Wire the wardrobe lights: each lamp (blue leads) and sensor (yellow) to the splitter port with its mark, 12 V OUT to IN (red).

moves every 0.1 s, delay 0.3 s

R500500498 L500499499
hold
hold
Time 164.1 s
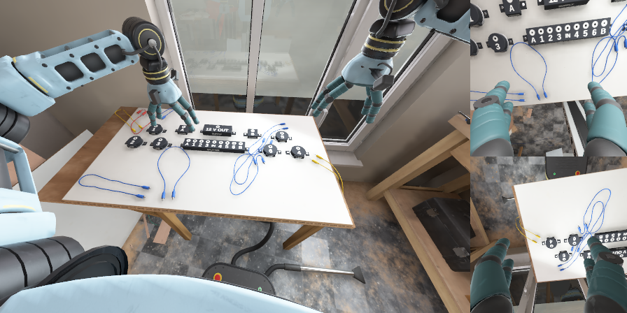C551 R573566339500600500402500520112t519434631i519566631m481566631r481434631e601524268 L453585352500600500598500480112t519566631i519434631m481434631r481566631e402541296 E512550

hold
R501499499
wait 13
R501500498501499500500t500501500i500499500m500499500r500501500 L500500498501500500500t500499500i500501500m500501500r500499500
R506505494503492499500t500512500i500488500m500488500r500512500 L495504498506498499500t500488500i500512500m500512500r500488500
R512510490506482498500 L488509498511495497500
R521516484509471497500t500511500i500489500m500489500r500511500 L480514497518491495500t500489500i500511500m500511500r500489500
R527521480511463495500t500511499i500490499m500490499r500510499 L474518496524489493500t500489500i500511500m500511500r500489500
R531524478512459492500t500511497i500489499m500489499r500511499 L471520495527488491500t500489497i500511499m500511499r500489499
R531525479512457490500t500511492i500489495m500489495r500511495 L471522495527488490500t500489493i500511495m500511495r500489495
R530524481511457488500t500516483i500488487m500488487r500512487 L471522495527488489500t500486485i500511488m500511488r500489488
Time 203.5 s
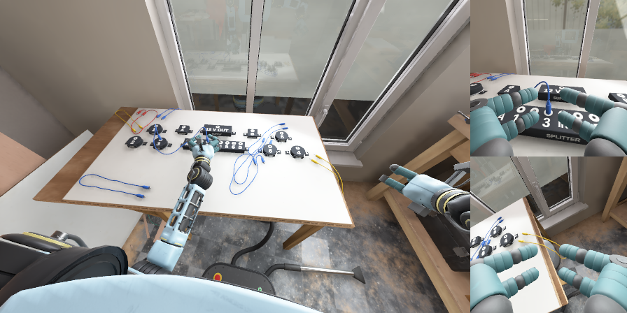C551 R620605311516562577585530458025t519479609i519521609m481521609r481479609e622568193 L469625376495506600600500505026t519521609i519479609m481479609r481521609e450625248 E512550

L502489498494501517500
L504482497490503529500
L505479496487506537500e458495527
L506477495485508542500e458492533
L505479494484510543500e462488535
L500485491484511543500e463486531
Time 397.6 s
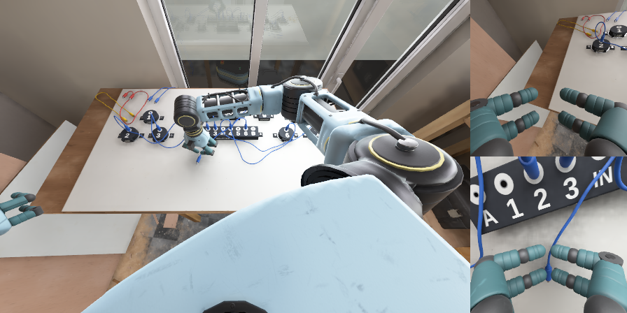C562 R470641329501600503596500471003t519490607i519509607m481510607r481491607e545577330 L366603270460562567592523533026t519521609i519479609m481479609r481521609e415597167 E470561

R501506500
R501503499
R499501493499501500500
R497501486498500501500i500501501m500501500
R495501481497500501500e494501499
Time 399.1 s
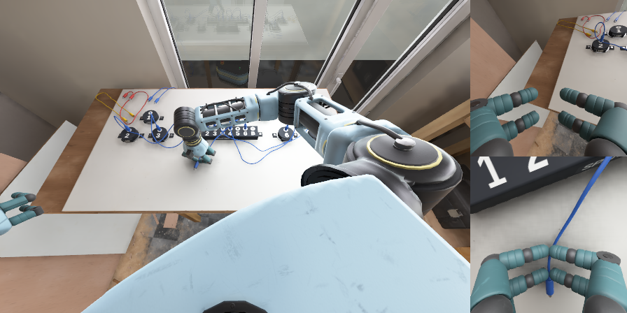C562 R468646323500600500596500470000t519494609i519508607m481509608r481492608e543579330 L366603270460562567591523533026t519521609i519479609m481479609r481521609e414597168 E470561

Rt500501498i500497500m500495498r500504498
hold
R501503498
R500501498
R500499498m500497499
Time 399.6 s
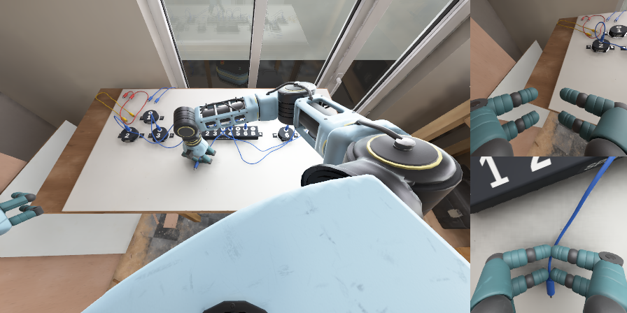C562 R468646323500600500596500471000t519497608i519509606m481509608r481493608e543579329 L366603270460562567591523533026t519521609i519479609m481479609r481521609e415597167 E470561

R500498498
R500495498
R501491499t500502499
R501485499
R502481500
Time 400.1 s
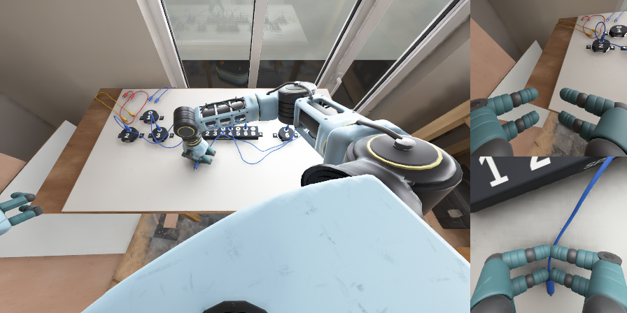C562 R468645322500600500596500471000t519496608i519509607m481508608r481493608e543579329 L366603270460562567592523533026t519521609i519479609m481479609r481521609e415597167 E470561

R501478500
R501478500
R501484500
R501491499
hold
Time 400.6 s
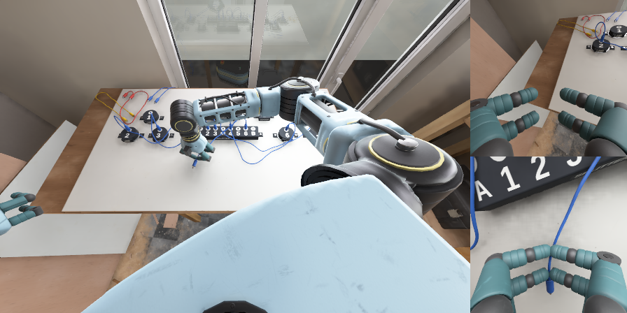C562 R468638322500600500596500471000t519496609i519509607m481508608r481493608e544577330 L366603270460562567592523533026t519521609i519479609m481479609r481521609e415597167 E470561

hold
R501500500
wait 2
R501509500
R501518499
R502523499
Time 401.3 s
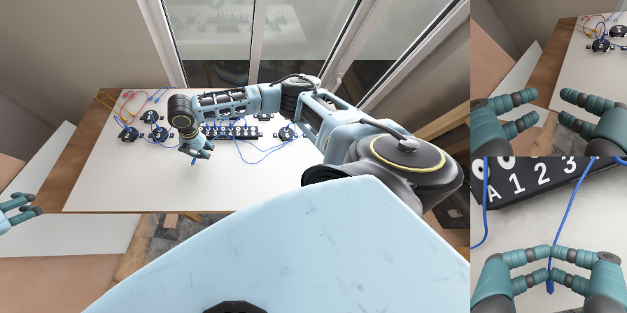C562 R468635322500600500596500471000t519496609i519509607m481508608r481493608e544575331 L366603270460562567592523533026t519521609i519479609m481479609r481521609e415597167 E470561

R502521500
R501517500
R501513499
R501508499
R501505500
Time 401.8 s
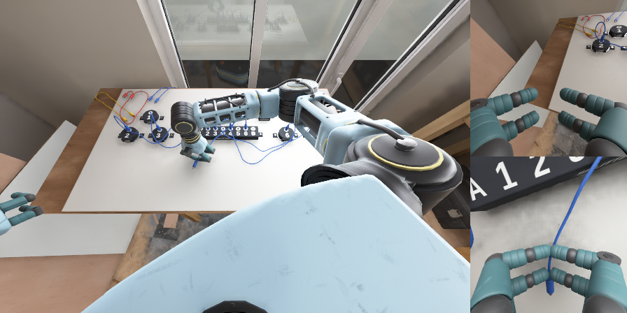C562 R468643322501600500596499471000t519496609i519509607m481508608r481493608e543579329 L366603270460562567592523533026t519521609i519479609m481479609r481521609e415597167 E470561

R501502500t500500499i500499500m500498499r500502499
Rt500495500i500502502m500501500r500498500
Rt500492500i500504502m500504500r500495500
Ri500504503r500495501
Ri500505504m500504501
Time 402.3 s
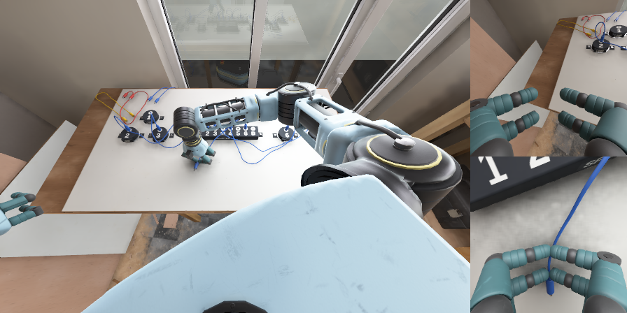C562 R468646323500600500596500470000t519496609i519508607m481509609r481492609e543580329 L366603270460562567591523533026t519521609i519479609m481479609r481521609e415597167 E470561

Rr500498501
Ri500505505m500501501r500498501
R502501499i500503503r500500501
R501501495i500503504m500499501
R500501492t500501500
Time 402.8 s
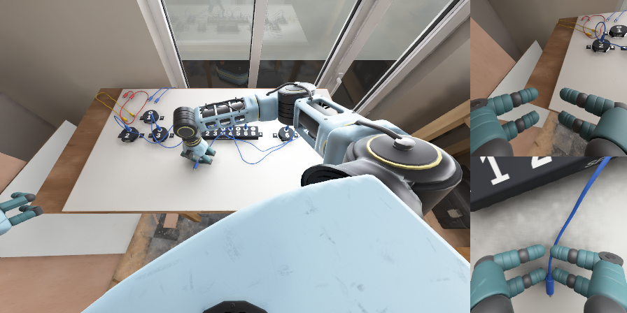C562 R468646323500600500596500471005t519488609i519510607m481512609r481488609e543580329 L366603270460562567592523533026t519521609i519479609m481479609r481521609e415597167 E470561

R500504492i500504504
R500506495i500504504
R501507497t500505500i500498503m500495500r500505500
hold
R501506498t500504501i500500503
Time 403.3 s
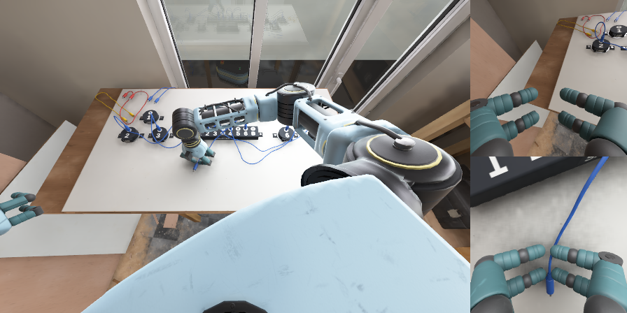C562 R467646321500600500596500471004t519489609i519510607m481511609r481489609e542580329 L366603270460562567591523533026t519521609i519479609m481479609r481521609e415597167 E470561

Rt500504501i500503503m500501501r500499501
Rt500505500
Rt500505500
Rt500499500i500501502r500501500
Rt500504496i500493497m500491495r500508495
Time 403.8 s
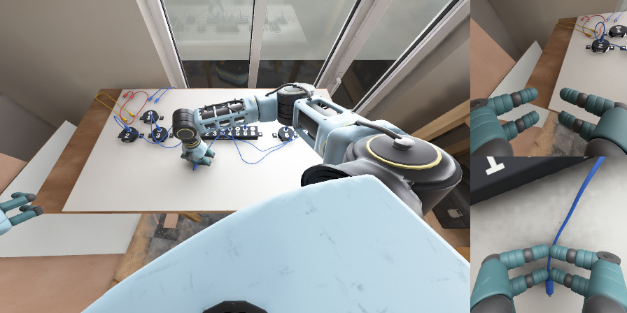C562 R467646321500600500596500471000t519495609i519509607m481509609r481492609e542580329 L366603270460562567591523533026t519521609i519479609m481479609r481521609e414597167 E470561

Rt500508492i500486491m500484488r500515488
Rt500512489i500483486m500481483r500518483
Rt500510492i500486490m500484487r500516487
R500502499t500508494i500489493m500488490r500513490
R500500499t500506496i500491496m500491493r500510493
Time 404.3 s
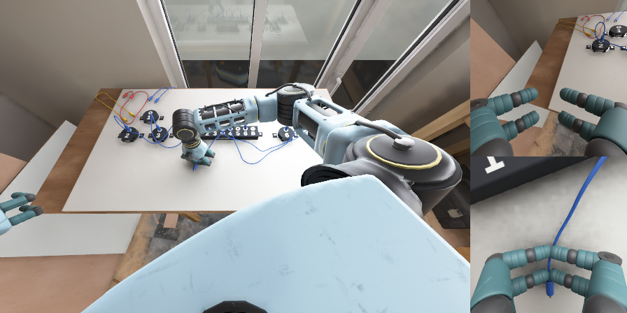C562 R467646321500600500596500471000t519497607i519507605m481506607r481494607e542580329 L366603270460562567591523533026t519521609i519479609m481479609r481521609e414597167 E470561

R500498499t500504497i500494498m500493495r500507495
R500497499t500503498i500496500m500496497r500505497
R501495499t500501499i500499501m500498499r500502499
R501491499t500501499m500498499r500502499
R502485500t500502499i500498500
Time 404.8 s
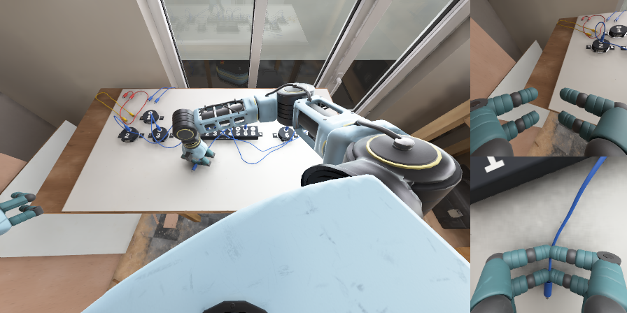C562 R467646321500600500596500471000t519497608i519507605m481506607r481494607e542580329 L366603270460562567591523533026t519521609i519479609m481479609r481521609e415597167 E470561

R501481500
R501477500
R501477500
R501483499r500503498
hold
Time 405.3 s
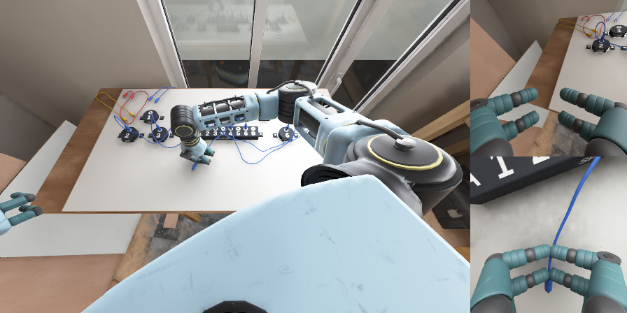C562 R467640321500600500596500471000t519496609i519508607m481507608r481493608e543578330 L366603270460562567592523533026t519521609i519479609m481479609r481521609e415597167 E470561

hold
hold
R503487502500496500500
R505472505500492500500
R509454510500487500500
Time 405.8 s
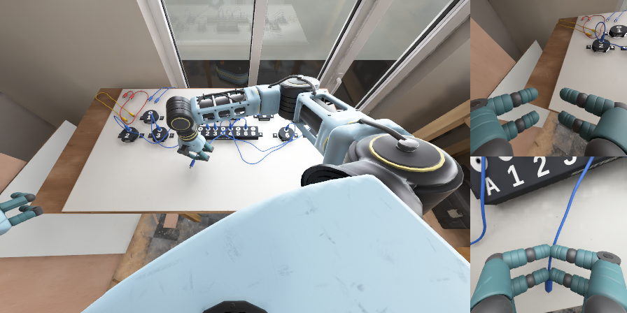C562 R467635320500600500596500471000t519496609i519508607m481507608r481493608e543576330 L366603270460562567592523533026t519521609i519479609m481479609r481521609e415597167 E470561

R513447514502483500500
R520456519509483500500
R526472523518485501500
R528485523524488501500
R526490521527491502500e526485502
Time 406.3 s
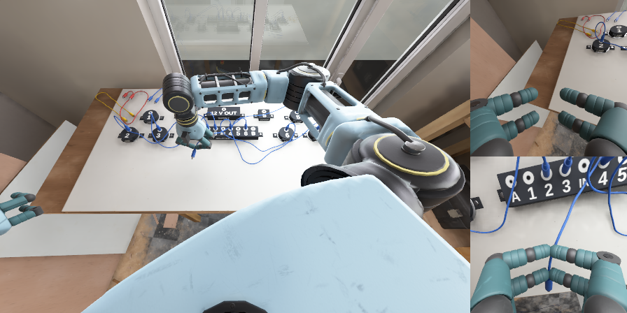C562 R471618325499600504599501490000t519496609i519508607m481507608r481493608e548568333 L366603270460562567592523533026t519521609i519479609m481479609r481521609e415597167 E470561

R523492519529492501500
R520492519529493501500t500503498i500497499m500496498r500504498
R514492521530493500500i500496498m500496497e509488500
R510492523530493500500t500504497i500495498m500495497r500505497e506485501
R508493524530494500500m500495496e501485501
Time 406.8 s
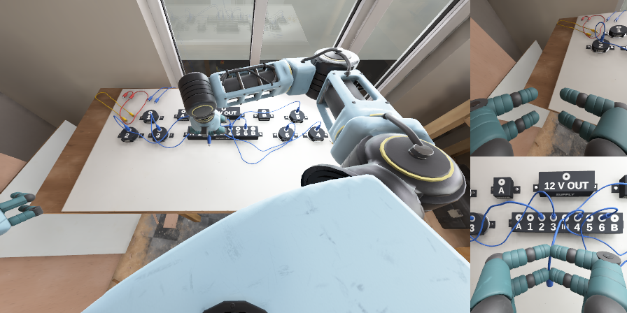C562 R481613335494592539600504505000t519496609i519508607m481507608r481494608e557562334 L366602270460562567592523533026t519521609i519479609m481479609r481521609e415597167 E470561

R509493524529496501500t500505496i500494497m500494496r500506496e501486501
R513493522529498502500m500493495r500507495e501491500
R517493519529499503500i500493496
R521494517530500504500t500506495m500492494r500508494
R524494516530500504500i500492495
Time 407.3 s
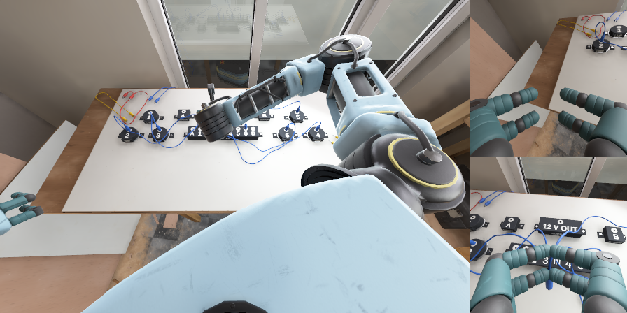C562 R486609348488562577599500516000t519497609i519508607m481506608r481494608e561556334 L366603270460562567592523533026t519521609i519479609m481479609r481521609e415597167 E470561

R526495515530501505500t500507495m500491494r500509493e509514497
R527499514529501504500t500507494i500491494m500491493
R530516510524500504500m500490492r500510492e512525494
R531532506517500503500t500508493i500490493r500511491e516532491
R525539504510500501500m500489491e515535489
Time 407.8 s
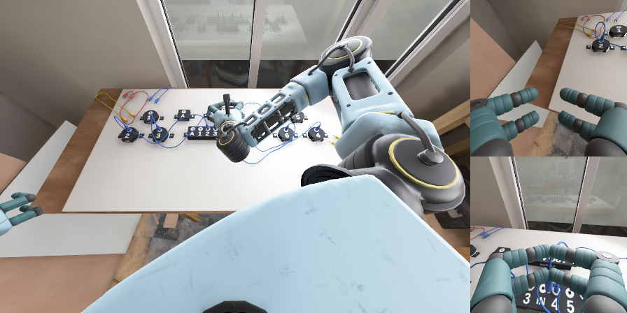C562 R496605356485521597599500515000t519497609i519507607m481506608r481494608e565559334 L366603270460562567592523533026t519521609i519479609m481479609r481521609e415597167 E470561

R516535504i500489492r500512490e509530490
R507522503t500509493m500488490
Rt500509492i500488491r500513489
Rm500487489
R501500499i500487490m500487488r500514488
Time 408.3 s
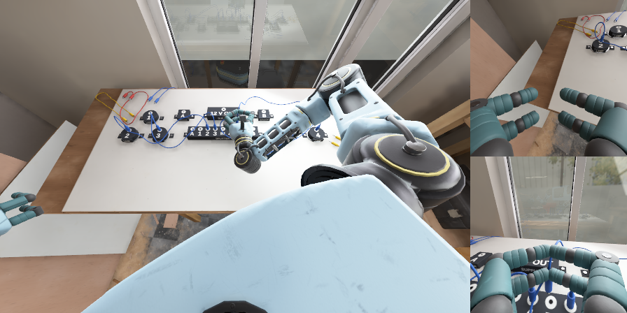C562 R504618358485505599599500515000t519497609i519507607m481506608r481494608e569570330 L366603270460562567592523533026t519521609i519479609m481479609r481521609e415597167 E470561

Rt500510492m500486488
Rt500510491i500486489m500486487r500514487
Rt500511490m500485486r500515486
Ri500486488
R502500497i500485487m500484485r500516485
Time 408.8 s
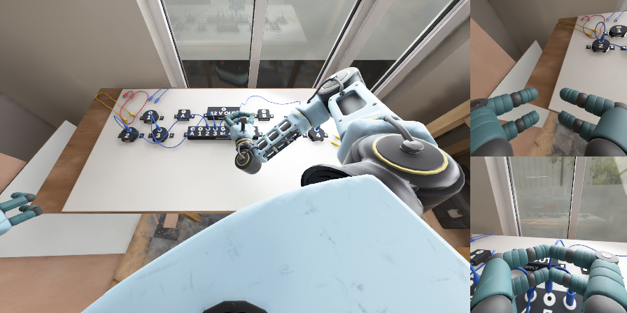C562 R505619359484505599599499516000t519497609i519507607m481506608r481495608e570572330 L366603270460562567591523533026t519521609i519479609m481479609r481521609e415597167 E470561

R503501495t500511489e505505497
R503503496t500512489m500483484r500517484e506507496
R502504499i500484486r500517483e505508496
R501505501t500512488m500483483
R500505502i500483485r500518482
R500505502
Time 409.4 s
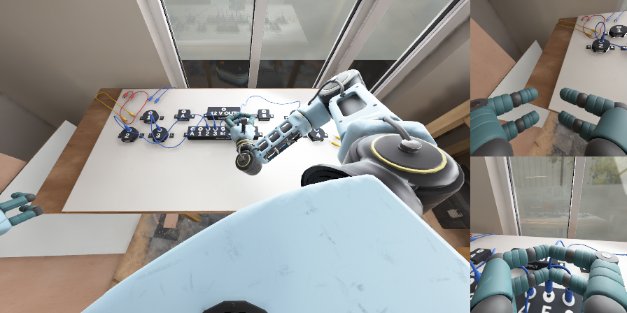C562 R505620358485505599599499515000t519497609i519506607m481506608r481495608e571574329 L366603270460562567592523533026t519521609i519479609m481479609r481521609e415597167 E470561

R500505501
R500505501
R501505500
R501505499
R501504497
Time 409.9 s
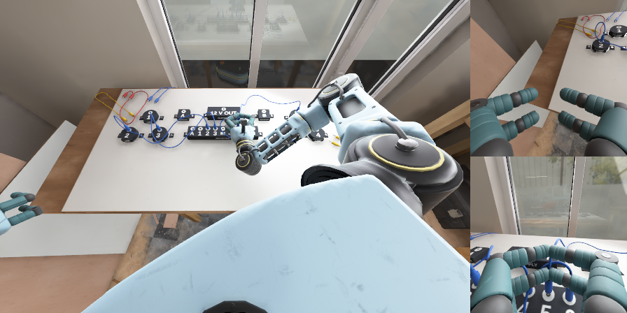C562 R505622359485505599599499515000t519497609i519506606m481506608r481495608e571575328 L366602270460562567591523533026t519521609i519479609m481479609r481521609e415597167 E470561

R501504496
R502503495m500482482
R502503496
hold
Rt500513488
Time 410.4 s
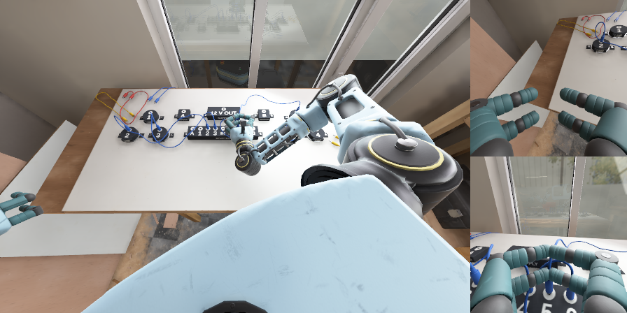C562 R505623359485505599599500515000t519497609i519506606m481506608r481495608e571576329 L366603270460562567591523533026t519521609i519479609m481479609r481521609e415597168 E470561

hold
hold
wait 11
R501503500
R501503501
hold
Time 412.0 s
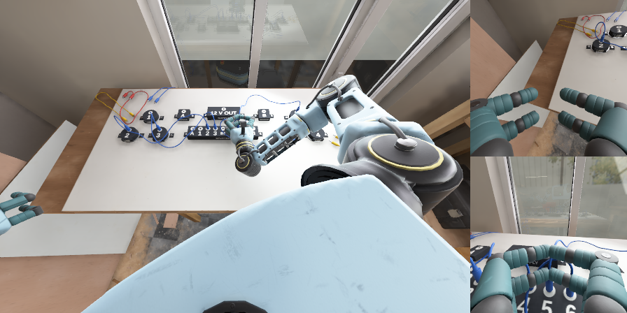C562 R505623358485505599599500516000t519497609i519506606m481506608r481495609e571576329 L366602270460562567592523533026t519521609i519479609m481479609r481521609e415597168 E470561

R502504500
R502506500
R502508499
R501511499
R502513499
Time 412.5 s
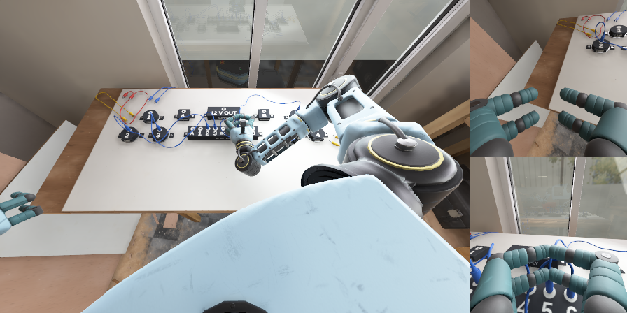C562 R505623359485505599599500515000t519497609i519506606m481506608r481495609e571576329 L366602270460562567592523533026t519521609i519479609m481479609r481521609e415597168 E470561

hold
R502510500
hold
hold
hold
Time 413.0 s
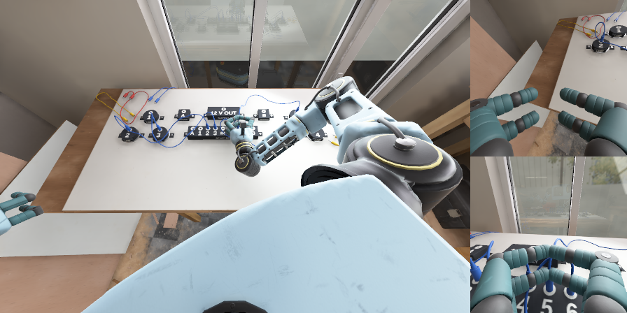C562 R505624359485504599599500515000t519497609i519506606m481506608r481495609e570577329 L366602271460562567591523533026t519521609i519479609m481479609r481521609e414597168 E470561

hold
R501504501
R501499501t500512488i500484486m500482482r500517482
Rt500507492i500489491m500488488r500512488
R501499501t500496497i500499498m500499496r500500496
R501499500t500489500i500508502m500508500r500491500
Rt500489501i500509503m500510501r500490501
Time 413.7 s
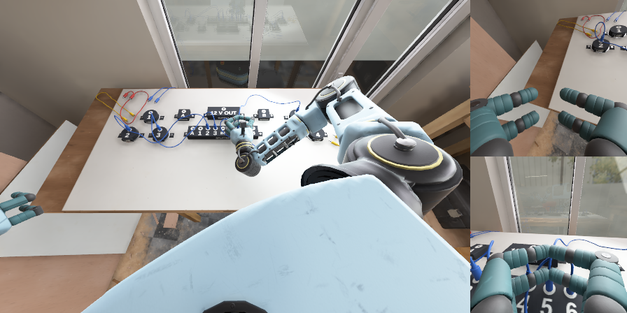C562 R505624358484506599599499516000t519497609i519506606m481506608r481495609e571576329 L366602270460562567592523533026t519521609i519479609m481479609r481521609e414597168 E470561

Rm500511502r500490502
Rm500505502r500495502
Rm500503501r500498501
R501500499t500497500i500504500m500504501r500497500
R502499496m500505501
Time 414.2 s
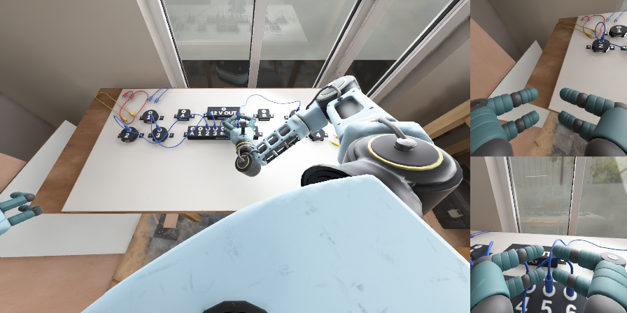C562 R505624358485505599599499516012t519485609i519514609m481515608r481485609e571576328 L366602270460562567591523533026t519521609i519479609m481479609r481521609e415597167 E470561

R502499491t500495500i500506500m500508500r500495500
R503497483i500504500m500506500e503505497
R504495477m500502500e505509494
R505493473m500499500e506510494
R505492475e505509494
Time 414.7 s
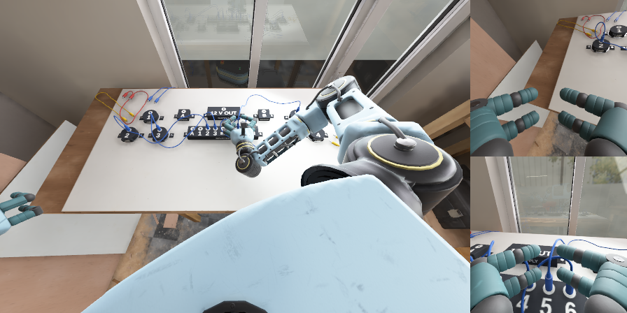C562 R505623357484505599599499516020t519482609i519518609m481520609r481482609e571576328 L366602270460562567591523533026t519521609i519479609m481479609r481521609e415597167 E470561

R504494482e503507496
hold
hold
hold
hold
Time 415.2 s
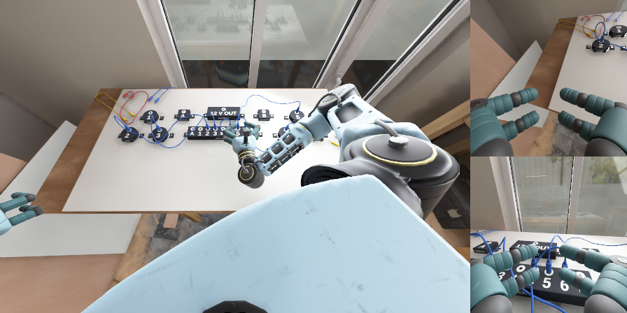C562 R507621346484505599599499516025t519479609i519521609m481521609r481479609e573581326 L366603270460562567591523533026t519521609i519479609m481479609r481521609e415597167 E470561

hold
R500500499
hold
R500500499
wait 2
R490496506498500503500
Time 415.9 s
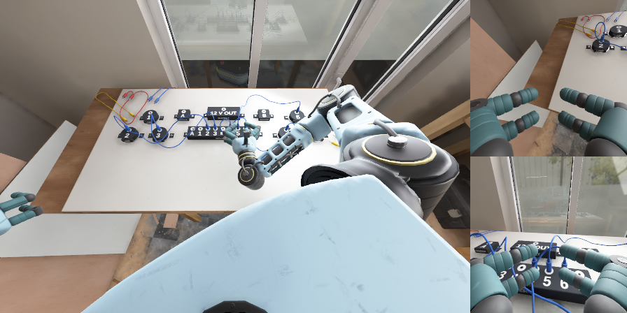C562 R507621346484505599599499516025t519479609i519521609m481521609r481479609e573581326 L366603270460562567591523533026t519521609i519479609m481479609r481521609e415597167 E470561

R479490514495500506500
R465480522491501511500
R460473527486502516500
R471470532481504522500
R491473535478506526500
R519482537478507526500
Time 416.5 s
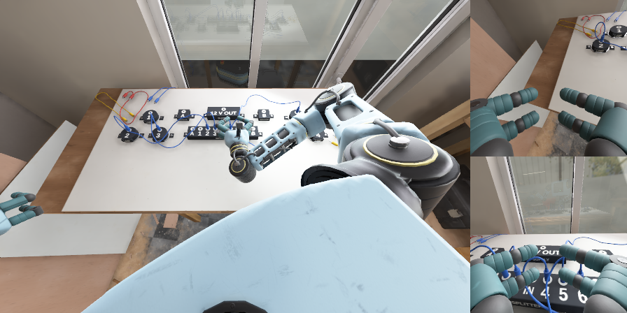C562 R496616353485513598598512513025t519479609i519521609m481521609r481479609e569579328 L366603270460562567591523533026t519521609i519479609m481479609r481521609e415597167 E470561

R541492537479508525500
R556499534481508522500
R563502528483509519500t500505500i500495500m500495500r500505500
R566503522484509517500
R567503517485510516500t500502500i500497500m500497500r500502500
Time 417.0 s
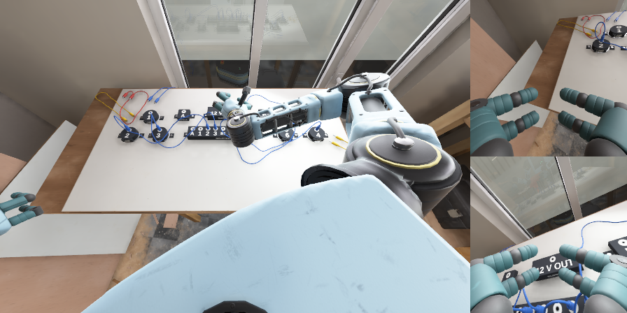C562 R504610369486539591587549492025t519479609i519521609m481521609r481479609e585569324 L366602270460562567592523533026t519521609i519479609m481479609r481521609e415597167 E470561

R568503511485510516500t500503498i500495497m500494497r500506497
R568502507485511515500t500501500i500499500m500499500r500501500
R569502504485512515500t500504498i500495497m500495497r500505497
R569502501484513514500t500500501i500500501m500501501r500499501e526476452
R569503495483515514500i500501501
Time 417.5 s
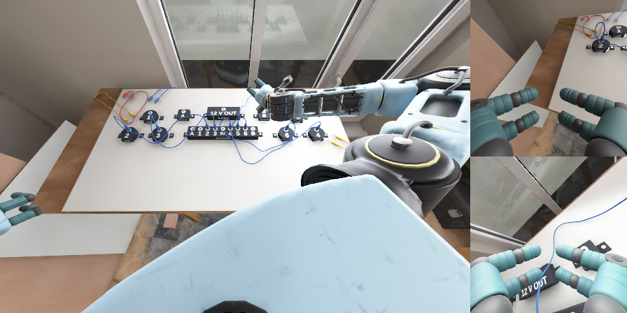C562 R533612377487556582569564467014t519485608i519515608m481515608r481485608e608555306 L366602270460562567592523533026t519521609i519479609m481479609r481521609e414597167 E470561

R567504489483516515500i500502502
R565504482482519515500m500501501
R563503476481521515500
R559503469479523515500e504478462
R555503463478525515500e502481463
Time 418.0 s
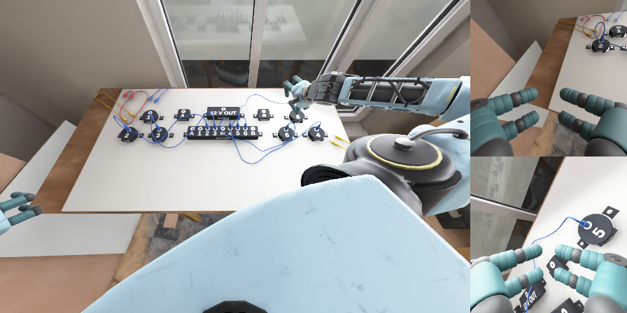C562 R564614374490573567542565437014t519485609i519515609m481515609r481485609e617544285 L366602270460562567592523533026t519521609i519479609m481479609r481521609e414597167 E470561

R548503458477528514500e500484468
R542504455476529512500e498486474
R535503454476530510500e497488479
R532503455476531509500e497490483
R534501464477532506500e498493493
